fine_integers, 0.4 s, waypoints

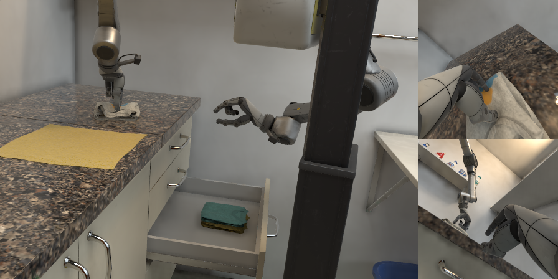R 269 -304 422, 92 19 -34, 33 7 94, 8, tips 16 33 134, 17 68 135, 7 47 80, -11 44 71. L 567 -160 435, -6 -3 -100, -47 88 0, 33, tips 13 -17 134, 16 -85 135, 7 -47 80, -11 -44 71. Base. Camera -152 1000 742, 31 -91 -28, -93 -35 8
26851,-30433,42194,13332,16312,11414,809,1573,3345,13418,1687,6840,13512,682,4707,8016,-1083,4364,7134,56667,-16028,43497,7508,-29816,203,3274,1308,-1714,13415,1554,-8487,13536,687,-4730,8028,-1081,-4361,7141,0,0,0

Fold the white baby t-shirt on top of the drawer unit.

26876,-30416,42190,13335,16316,11408,817,1569,3333,13420,1674,6858,13511,660,4693,7988,-1082,4384,7101,55238,-16560,43424,9859,-29185,328,3260,1301,-1716,13423,1655,-8486,13536,682,-4771,7963,-1080,-4361,7151,-6,-5,3
